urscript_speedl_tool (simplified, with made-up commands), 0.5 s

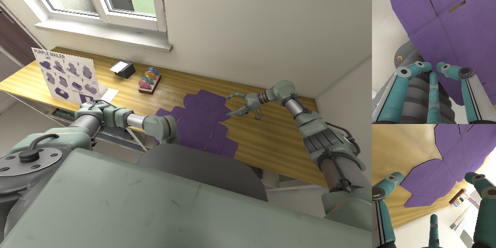R 271 578 447, -66 74 15, -72 -68 13, 125, tips 0 -71 147, 61 35 146, -61 35 146. L -67 614 227, 4 100 8, 45 -9 89, 12, tips 0 14 147, 12 -7 146, -12 -7 147. Base. Head 15 59. Camera 660, 0 86 51, 100 0 0

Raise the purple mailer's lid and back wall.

right: speedl(in_tool([-0.012, 0.003, 0.000, -0.03, -0.04, 0.07]), a=5)
right: rq_move(29)
right: set_thumb([0.000, 0.000, 0.000])
right: set_index([0.000, 0.000, 0.000])
right: set_middle([0.000, 0.000, 0.000])
left: speedl(in_tool([0.000, 0.000, 0.000, 0.00, 0.00, 0.00]), a=5)
left: rq_move(232)
left: set_thumb([0.000, 0.000, 0.000])
left: set_index([0.000, 0.000, 0.000])
left: set_middle([0.000, 0.000, 0.000])
set_base([0.000, 0.000, 0.000])
set_head([0.00, 0.00])
